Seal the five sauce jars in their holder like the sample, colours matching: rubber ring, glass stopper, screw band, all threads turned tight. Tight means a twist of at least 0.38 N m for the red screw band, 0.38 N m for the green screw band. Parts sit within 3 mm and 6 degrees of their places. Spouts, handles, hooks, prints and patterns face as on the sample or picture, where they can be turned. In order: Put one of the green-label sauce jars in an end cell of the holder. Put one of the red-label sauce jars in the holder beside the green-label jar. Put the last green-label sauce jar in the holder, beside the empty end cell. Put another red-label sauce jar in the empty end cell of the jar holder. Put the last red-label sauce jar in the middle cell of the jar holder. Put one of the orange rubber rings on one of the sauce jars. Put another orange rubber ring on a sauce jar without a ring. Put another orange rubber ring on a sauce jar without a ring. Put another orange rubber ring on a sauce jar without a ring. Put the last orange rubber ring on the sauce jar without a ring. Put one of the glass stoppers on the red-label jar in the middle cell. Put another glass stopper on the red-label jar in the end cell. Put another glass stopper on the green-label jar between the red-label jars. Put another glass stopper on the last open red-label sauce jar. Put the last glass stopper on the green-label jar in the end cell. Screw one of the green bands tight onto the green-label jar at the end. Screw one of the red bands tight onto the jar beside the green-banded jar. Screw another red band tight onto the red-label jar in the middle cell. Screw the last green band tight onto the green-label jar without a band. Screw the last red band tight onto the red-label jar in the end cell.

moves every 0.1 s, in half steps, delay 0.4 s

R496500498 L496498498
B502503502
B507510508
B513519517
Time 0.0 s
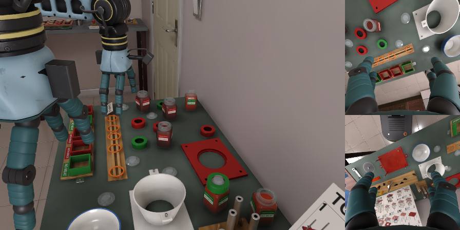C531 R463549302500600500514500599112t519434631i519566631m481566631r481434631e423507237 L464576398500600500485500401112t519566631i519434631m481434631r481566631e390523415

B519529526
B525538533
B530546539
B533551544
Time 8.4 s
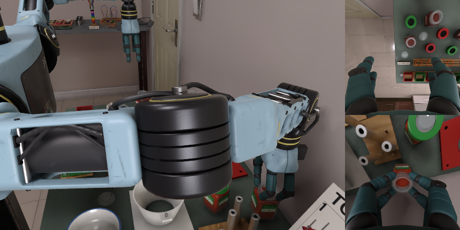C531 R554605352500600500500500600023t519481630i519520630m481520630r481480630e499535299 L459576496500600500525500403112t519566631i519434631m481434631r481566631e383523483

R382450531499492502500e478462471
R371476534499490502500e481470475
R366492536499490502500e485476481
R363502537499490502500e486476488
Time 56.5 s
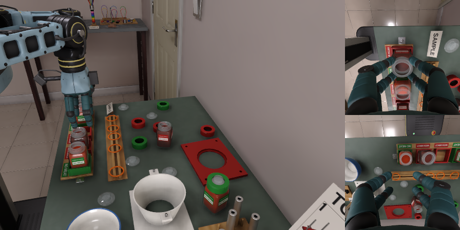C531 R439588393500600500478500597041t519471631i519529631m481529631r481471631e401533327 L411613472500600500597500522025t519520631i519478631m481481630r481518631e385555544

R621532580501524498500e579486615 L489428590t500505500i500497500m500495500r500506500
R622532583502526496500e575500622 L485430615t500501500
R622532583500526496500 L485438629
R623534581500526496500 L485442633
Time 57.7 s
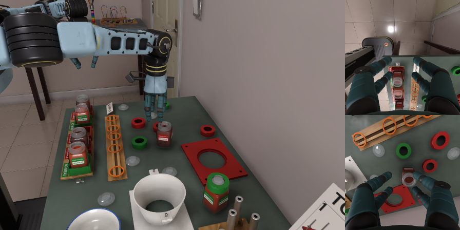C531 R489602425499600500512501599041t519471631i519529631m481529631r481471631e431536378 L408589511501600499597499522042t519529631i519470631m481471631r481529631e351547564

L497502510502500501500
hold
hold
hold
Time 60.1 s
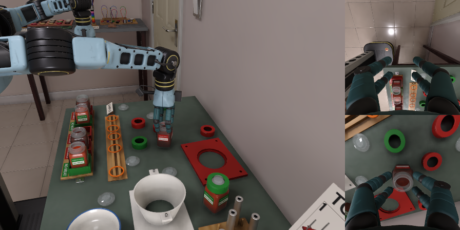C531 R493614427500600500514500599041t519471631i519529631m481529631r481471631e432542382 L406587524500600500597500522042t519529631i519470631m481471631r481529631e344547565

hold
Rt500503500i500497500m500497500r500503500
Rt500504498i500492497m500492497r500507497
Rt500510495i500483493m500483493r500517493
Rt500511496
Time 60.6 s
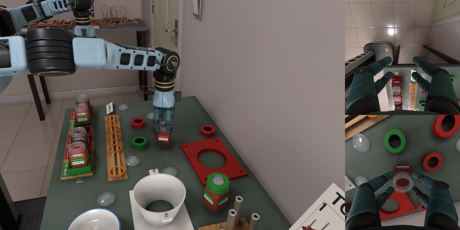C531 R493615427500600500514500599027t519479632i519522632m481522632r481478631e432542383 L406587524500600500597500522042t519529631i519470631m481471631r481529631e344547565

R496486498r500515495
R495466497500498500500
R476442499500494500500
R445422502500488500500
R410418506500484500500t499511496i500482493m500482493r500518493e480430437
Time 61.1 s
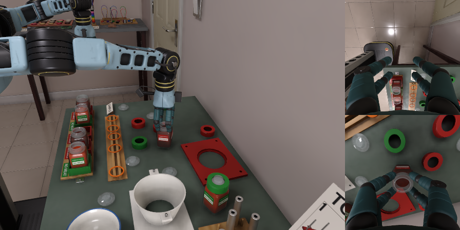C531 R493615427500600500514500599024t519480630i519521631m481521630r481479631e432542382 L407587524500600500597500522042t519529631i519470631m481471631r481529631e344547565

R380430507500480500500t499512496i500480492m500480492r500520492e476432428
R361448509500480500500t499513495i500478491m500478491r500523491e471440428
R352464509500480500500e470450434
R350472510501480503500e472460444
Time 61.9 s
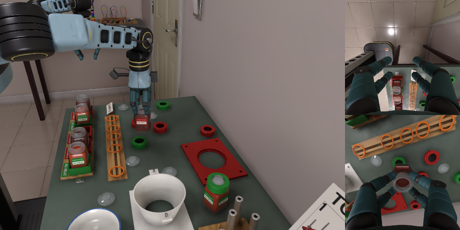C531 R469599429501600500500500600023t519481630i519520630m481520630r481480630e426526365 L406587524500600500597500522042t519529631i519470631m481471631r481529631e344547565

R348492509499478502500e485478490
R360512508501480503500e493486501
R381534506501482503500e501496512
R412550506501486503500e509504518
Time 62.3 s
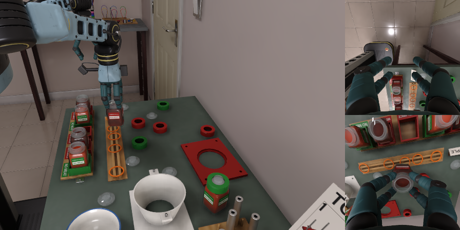C531 R449596431501600500490500600023t519481630i519520630m481520630r481480630e423522361 L407587524500600500597500522042t519529631i519470631m481471631r481529631e344547565

R445554502
R470542501
R485526499499498502500
hold
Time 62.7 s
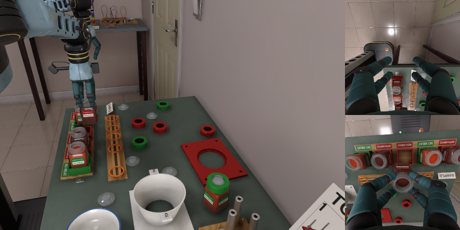C531 R426598433501600500478500598023t519481630i519520630m481520630r481480630e421519360 L406587524500600500597500522042t519529631i519470631m481471631r481529631e344547565

R496502498
hold
hold
R499500497
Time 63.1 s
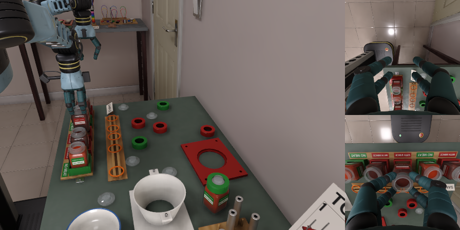C531 R421604433500600500476500597023t519481630i519520630m481520630r481480630e423521362 L407587524500600500597500522042t519529631i519470631m481471631r481529631e344547565

R497504496502500501500
R496510498
R496512498
R496514498
R497514496
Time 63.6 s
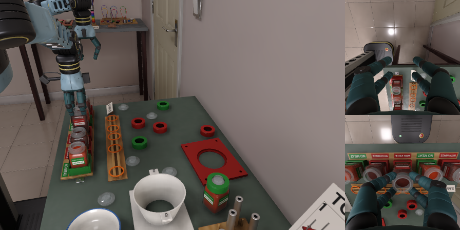C531 R421605433500600500475500597023t519481630i519520630m481520630r481480630e423521362 L407587524500600500597500522042t519529631i519470631m481471631r481529631e344547565

R497514496
R499514497
R498514499
R498514499
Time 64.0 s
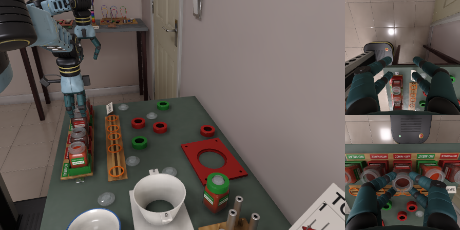C531 R420607433500600500475500597023t519481630i519520630m481520630r481480630e424522363 L406587524500600500597500522042t519529631i519470631m481471631r481529631e344547565

R498514499
R498514499
R499514497
R497512496
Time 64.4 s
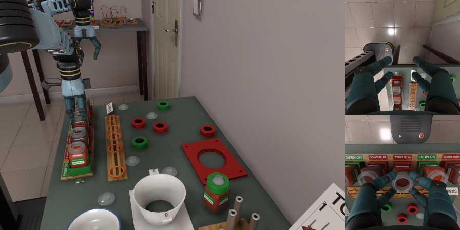C531 R420610433500600500475500597023t519481630i519520630m481520630r481480630e424523363 L406587524500600500597500522042t519529631i519470631m481471631r481529631e344547565

R499510497
Rt500512496i500477490m500477490
hold
R498500499
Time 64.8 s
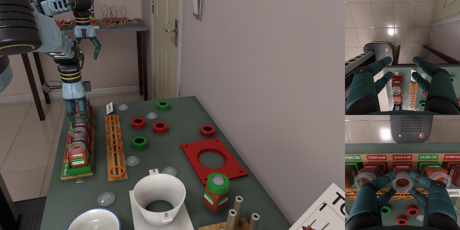C531 R420612433500600500475500597023t519481630i519520630m481520630r481480630e425524364 L406587524500600500597500522042t519529631i519470631m481471631r481529631e344547565

hold
hold
Rt499507498i500486495m500486495r500514495
R498496499500498500500t500501499i500498499m500498499r500503499
R499480497500496500500t500498500i500502500m500502500r500498500
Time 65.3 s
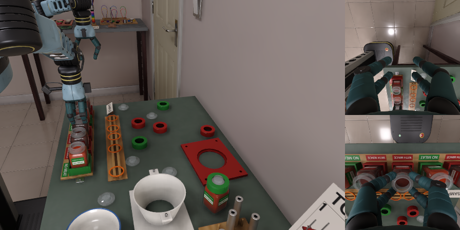C531 R420613433500600500475500597023t519481630i519520630m481520630r481479631e425524364 L406587524500600500597500522042t519529631i519470631m481471631r481529631e344547565

R505462498500486500500t500497500i500504500m500504500r500496500
R534450499500448500500t500494500i500506500m500506500r500493500e490488484
R568448498500406500500t499493501i500507500m500506500r500493500e494500481
R599462498500372500500i500505500r500496500e501514485
R615480497500354500500e510528494
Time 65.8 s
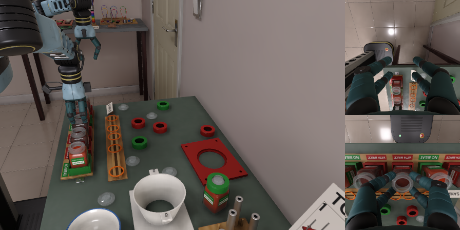C531 R421611433500600500473500596028t519479630i519523631m481523630r481477631e425524363 L407587524500600500597500522042t519529631i519470631m481471631r481529631e344547565

R613514498501348498500e517542506
R602546497501348498500t500499500e522550513
R575572497499362497500e522554518
R548582497499382497500e522554520
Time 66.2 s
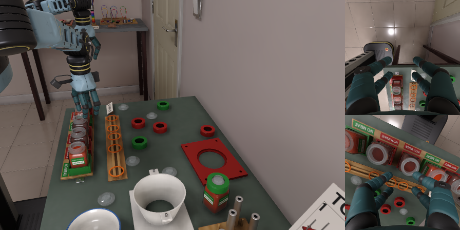C531 R431604433499600500433499574040t519472631i519528631m481528631r481472631e424524361 L406587524500600500597500522042t519529631i519470631m481471631r481529631e344547565

R526576497499416497500e515542514
R510560498501446498500
R504538497
hold
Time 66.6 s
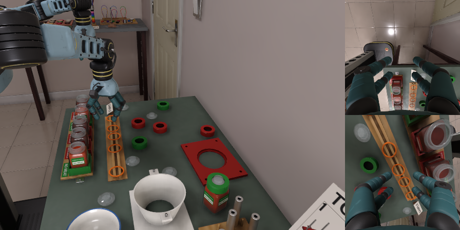C531 R447613433499600500400499499042t519471631i519529631m481529631r481472631e428533363 L407587524500600500597500522042t519529631i519470631m481471631r481529631e344547565

R499508497501496498500
hold
hold
hold
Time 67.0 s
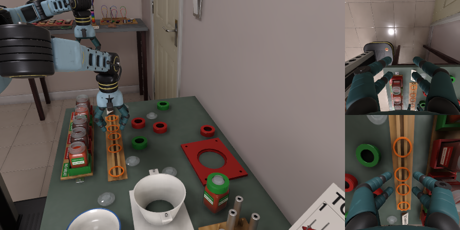C531 R448620433499600500403499476042t519471631i519529631m481529631r481472631e429537364 L406587524500600500597500522042t519529631i519470631m481471631r481529631e344547565

R498514499
R498530499
R496546498
R498550499
R496542498
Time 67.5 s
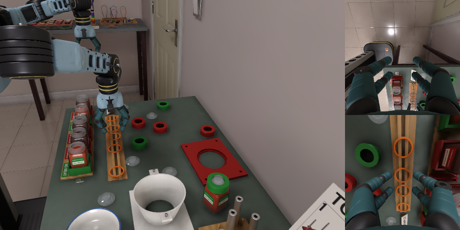C531 R448621433500600500403500475042t519471631i519529631m481529631r481472631e429537364 L406587524500600500597500522042t519529631i519470631m481471631r481529631e344547565

R498530499
hold
hold
hold
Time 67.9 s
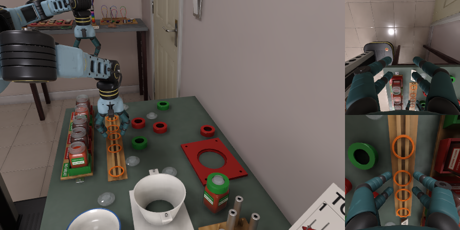C531 R448627433500600500403500475042t519471631i519529631m481529630r481472631e430541366 L407587524500600500597500522042t519529631i519470631m481471631r481529631e344547565

hold
hold
Rt500509501i500495501m500495501r500505501
Rt500509501
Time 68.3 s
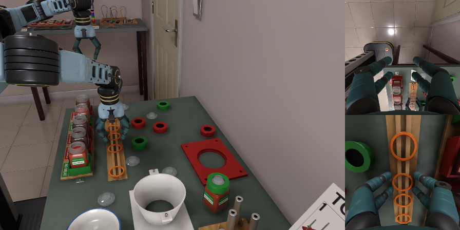C531 R448630433500600500403500475042t519471631i519529631m481529631r481472631e430542366 L406587524500600500597500522042t519529631i519470631m481471631r481529631e344547565

Rt500507500i500494500m500495500r500506500
Rm500497500r500506500
Ri500498500
hold
hold
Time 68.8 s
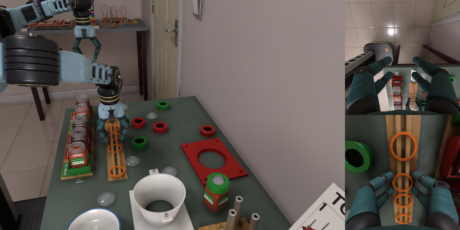C531 R448630433500600500403500475030t519479632i519525631m481525631r481475631e430542366 L406587524500600500597500522042t519529631i519470631m481471631r481529631e344547565

hold
hold
R496480498
R496458500e496476496
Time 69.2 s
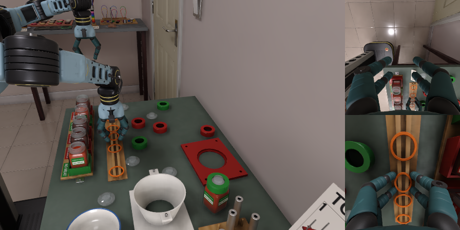C531 R448630433500600500403500475027t519480631i519523631m481523631r481480631e430542366 L406587524500600500597500522042t519529631i519470631m481471631r481529631e344547565

R489426504e491460491
R482402509e488450492
R463392520
R445394531
R425414543
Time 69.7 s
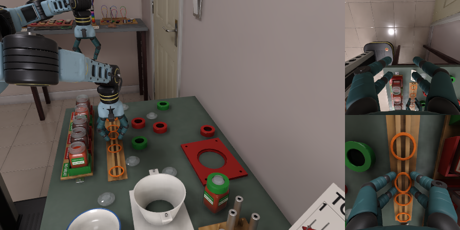C531 R448627433500600500403500475027t519480631i519523631m481523631r481480631e430539365 L407587524500600500597500522042t519529631i519470631m481471631r481529631e344547565

R409434553
R396458560e500466554
R392474565
R396490560
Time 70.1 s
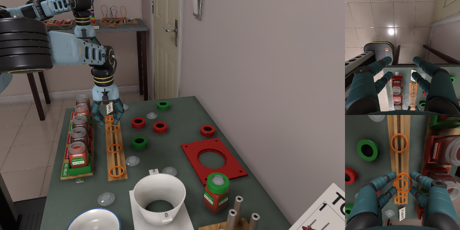C531 R443611436501600500403501475027t519480631i519523631m481523631r481480631e428531365 L406587524500600500597500522042t519529631i519470631m481471631r481529631e344547565

R406498554
R427508540
R449514526
R471514513
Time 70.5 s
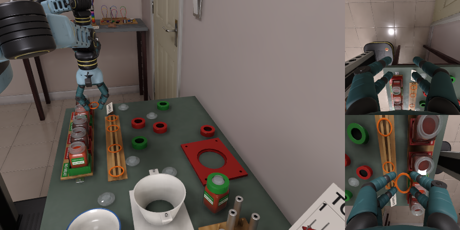C531 R427604446501600500403501475027t519480631i519523631m481523631r481480631e428526374 L406587524500600500597500522042t519529631i519470631m481471631r481529631e344547565

hold
hold
R496500498
hold
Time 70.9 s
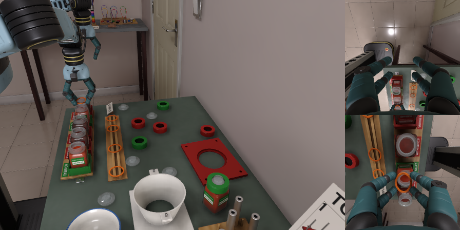C531 R417605452500600499403500475027t519480631i519523631m481523631r481480631e429526381 L406587524500600500597500522042t519529631i519470631m481471631r481529631e344547565

hold
R500502500
R503506499
R503514499
R501518498
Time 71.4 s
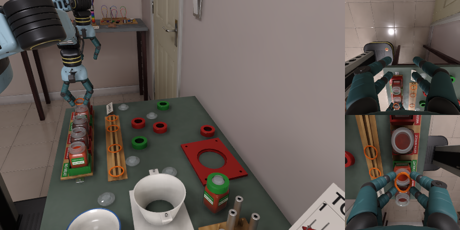C531 R415606453500600500403500475027t519480631i519523631m481523631r481480631e429526382 L406587524500600500597500522042t519529631i519470631m481471631r481529631e344547565

R499520497
R498516499
hold
hold
hold
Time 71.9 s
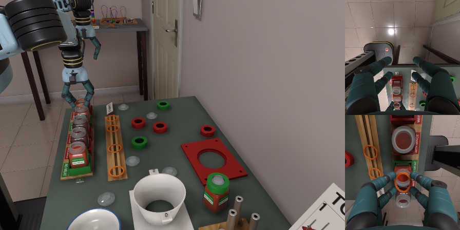C531 R416608453500600500403500475027t519480631i519523631m481523631r481480631e429528382 L406587524500600500597500522042t519529631i519470631m481471631r481529631e344547565

R499500497
hold
hold
Rt500490500i500507500m500507500r500490500
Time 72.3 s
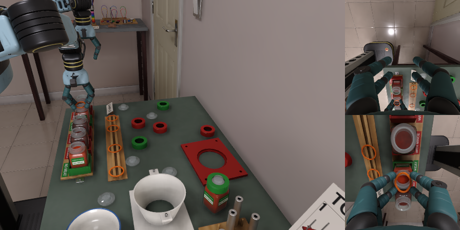C531 R416610453500600500403500475027t519480631i519523631m481523631r481480631e429528383 L406587524500600500597500522042t519529631i519470631m481471631r481529631e344547565

R499494497
R504480500e496486498
R517466506
R552464521
R585474536
R609502545
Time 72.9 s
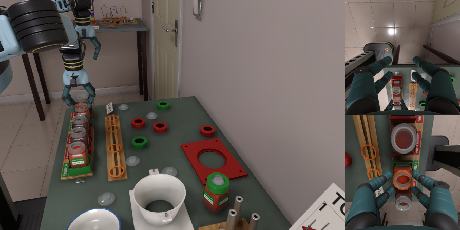C531 R416609453500600500403500475042t519471631i519529631m481529631r481472632e429528383 L406587524500600500597500522042t519529631i519470631m481471631r481529631e344547565

R613530547501502498500e509538545
R593560537e509546545
R565578526e507548539
R538576514e506544528
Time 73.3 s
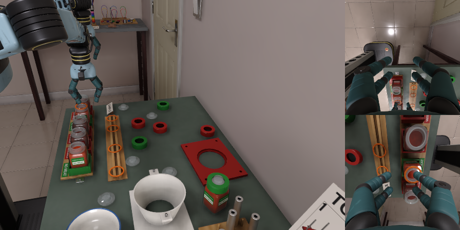C531 R427605458499600500403499475043t519470631i519530631m481530631r481470631e429528385 L406587524500600500597500522042t519529631i519470631m481471631r481529631e344547565

R518562504e505534518
R506540501e503522513
hold
hold
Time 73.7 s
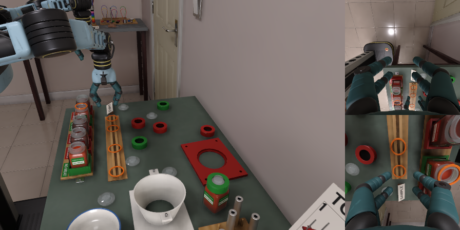C531 R439615463500600500403500476043t519470631i519530631m481530631r481470631e431535391 L406587524500600500597500522042t519529631i519470631m481471631r481529631e344547565

hold
hold
hold
R498516499
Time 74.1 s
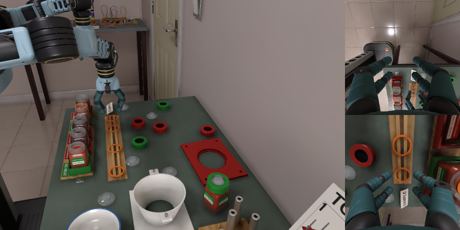C531 R440620464500600500403500476043t519470631i519530631m481530631r481470631e431538392 L406587524500600500597500522042t519529631i519470631m481471631r481529631e344547565

R498534499
R498550499499500502500
R498552499
R498544499
R499530497
